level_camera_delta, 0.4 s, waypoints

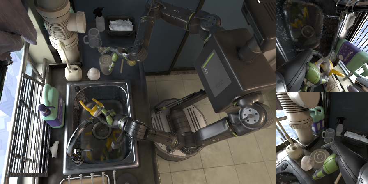R -76 916 625, -56 79 -25, -40 1 92, 90, tips 15 -7 124, 24 101 126, 6 95 125, -10 41 66, -21 39 59. L -91 875 325, -77 -7 64, 10 -100 2, 58, tips 14 -12 124, 24 -85 125, 6 -84 125, -10 -43 56, -22 -41 51. Base. Camera 1015, 9 89 44, 99 -10 0

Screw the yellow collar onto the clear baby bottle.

R500500500500500500499t500499500i500503499m500492500r500500500l500500500 L500500500500500500486t503464491i498520498m500518496r500500500l500500500 B500500500
